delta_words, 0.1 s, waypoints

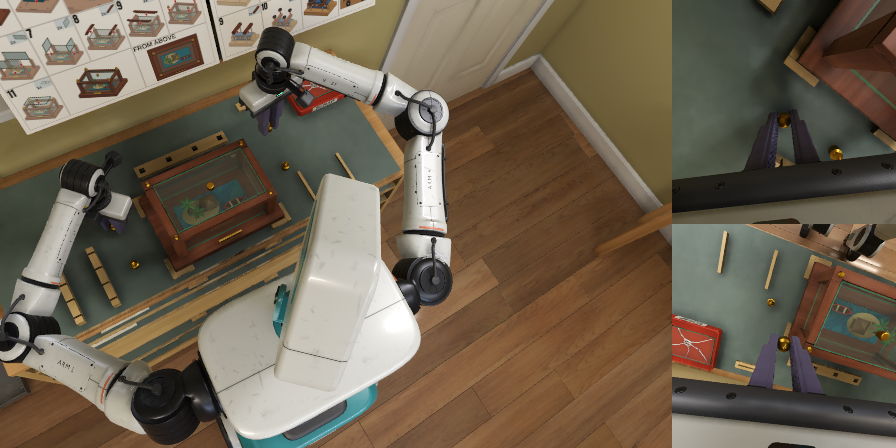R 19 1017 618, 0 100 0, -75 0 -66, 19. L -324 1198 423, 0 100 0, 97 0 -23, 19. Base. Camera 1237, 16 92 35, 99 -17 0

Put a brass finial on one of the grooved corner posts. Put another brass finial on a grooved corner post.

R left 32 near 5 cw 2 close 18 L up 13 tipaway 1 close 19 B500500500
